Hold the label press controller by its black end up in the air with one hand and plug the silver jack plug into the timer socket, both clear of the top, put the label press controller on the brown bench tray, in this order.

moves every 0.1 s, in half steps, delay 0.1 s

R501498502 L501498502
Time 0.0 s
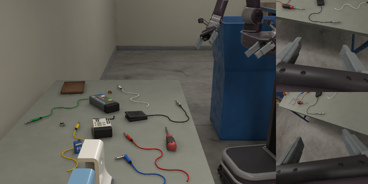C518 R592579713456552427439542567094e645488769 L628575623421559483491515598094e687481665

B500501500
B500504498
B501508496
B501512495
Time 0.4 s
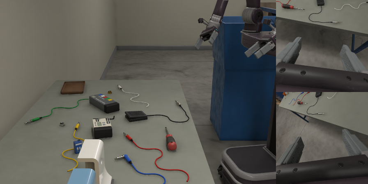C518 R592579713455552427439542567094e646488769 L628575622421559484491515598094e687481664

B501516494
B502520492
B502524490
B502528489
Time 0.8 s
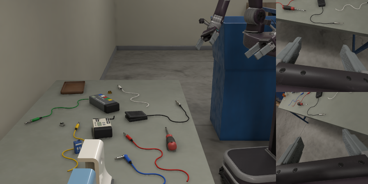C518 R592579707454552428441542569094e647488763 L626575616421559485493515599094e685481658

B503531487
B504535485
B504539484
B504542483
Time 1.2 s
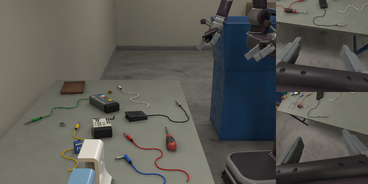C518 R591579698451552430444542571094e648488752 L621575605420559489497515599094e683481645

B504545482
B504548480
B505551479
B505554478
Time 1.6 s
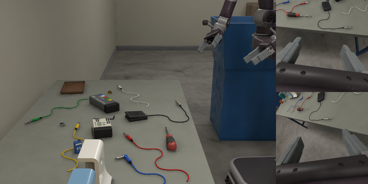C518 R589579684447552433448542574094e650488735 L615575590420559493503515599094e678481627

B506557476
B506560475
B506562475
B506564474
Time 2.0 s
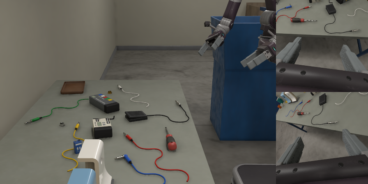C518 R586579667442552437453542578094e650488714 L605575571419559499510515598094e671481604

B507566473
B507567472
B507569471
B508571471
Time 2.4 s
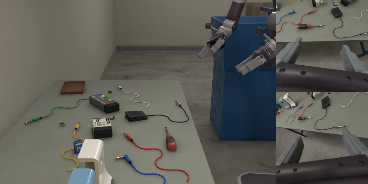C518 R581579648437552442460542581094e649488690 L592575551420559506518515597094e661481579

B508572470
B508572470
B507573470
B508574470
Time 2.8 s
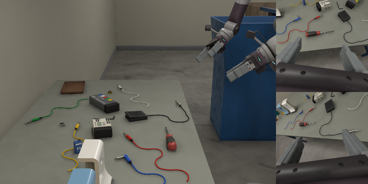C518 R574579628432552448468542585094e645488664 L575575530420559513527515595094e647481552

B508574469
B508574469
B508574469
B508574470
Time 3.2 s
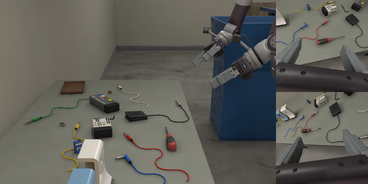C518 R565579608428552455476542587094e639488637 L557575511422559521536515592094e630481525

B507573470
B507573470
B507572471
B508570471
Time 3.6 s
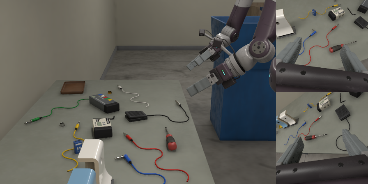C518 R554579589424552462484542589094e630488612 L537575493424559528544515588094e611481501

B508568471
B507567472
B506565473
B506563474
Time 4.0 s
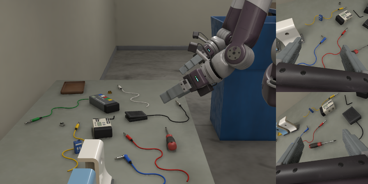C518 R542579573421552468492542590094e620488588 L517575479427559534552515584094e591481480

B506561475
B506559476
B506556477
B505553478
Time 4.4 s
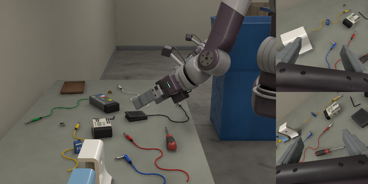C518 R530579559419552474499542591094e609488568 L498575467430559540558515580094e572481462

B505551479
B505548481
B504544482
B503541483
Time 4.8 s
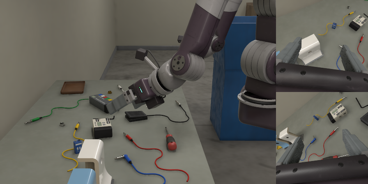C518 R520579549417552480504542591094e599488552 L482575459432559544563515576094e555481449

B503538484
B503534486
B503530488
B503526489
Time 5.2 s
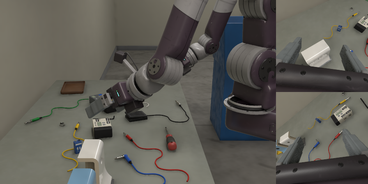C518 R512579541416552483508542590094e591488541 L470575453434559547566515573094e542481440

B502523491
B502519492
B501515494
B501511496
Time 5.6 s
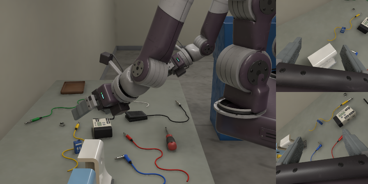C518 R507579537416552486511542590094e585488534 L463575450436559549568515571094e534481434

B500507497
hold
hold
hold
